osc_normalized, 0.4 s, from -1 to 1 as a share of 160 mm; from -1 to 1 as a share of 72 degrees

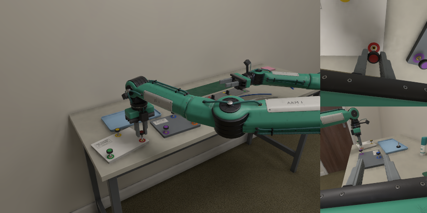R 735 156 147, 17 99 0, 99 -17 1, 40. L 696 663 53, 0 -1 -100, 2 -100 1, 24. Camera -41 1001 590, 77 -45 -46, -52 -85 -3

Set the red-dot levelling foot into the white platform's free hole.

[0.000, 0.000, 0.000, 0.000, 0.000, 0.000, 0.28, 0.007, -0.003, -0.036, 0.005, -0.001, 0.064, 0.66]
